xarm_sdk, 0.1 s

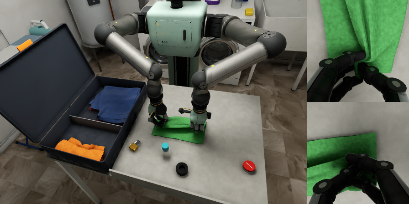R 510 15 60, 0 3 -100, 1 -100 -3, 0, tips 0 -5 144, 23 -10 141, 0 14 149, -23 -7 141. L 492 212 57, -6 0 -100, -100 5 6, 2, tips 0 9 144, 23 4 144, 0 -11 147, -23 4 142. Base. Camera 1106 271 853, -65 -30 -70, -32 94 -10
right.set_servo_cartesian([510.0, 14.5, 59.7, -178.3, -0.1, 0.3])
right.set_gripper_position(3)
right.move_thumb(0.0, -4.6, 143.9)
right.move_index(23.0, -9.9, 140.9)
right.move_middle(0.0, 13.5, 148.9)
right.move_ring(-23.0, -7.2, 141.0)
left.set_servo_cartesian([492.3, 212.2, 57.2, 176.4, -0.2, -93.1])
left.set_gripper_position(13)
left.move_thumb(0.0, 8.9, 143.8)
left.move_index(23.0, 3.7, 144.0)
left.move_middle(0.0, -10.8, 147.0)
left.move_ring(-23.0, 4.1, 142.5)
base.move(0.0, 0.0, 0.0)

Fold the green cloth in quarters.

right.set_servo_cartesian([520.7, 13.0, 51.6, -179.6, -0.1, 0.4])
right.set_gripper_position(0)
right.move_thumb(0.0, 17.2, 129.8)
right.move_index(23.0, -11.3, 139.6)
right.move_middle(0.0, -9.8, 139.6)
right.move_ring(-23.0, -8.9, 139.6)
left.set_servo_cartesian([503.1, 214.6, 50.1, 177.8, -0.1, -92.6])
left.set_gripper_position(0)
left.move_thumb(0.0, -13.1, 131.1)
left.move_index(23.0, 11.6, 139.8)
left.move_middle(0.0, 5.3, 140.1)
left.move_ring(-23.0, 8.7, 139.9)
base.move(0.0, 0.1, 0.0)
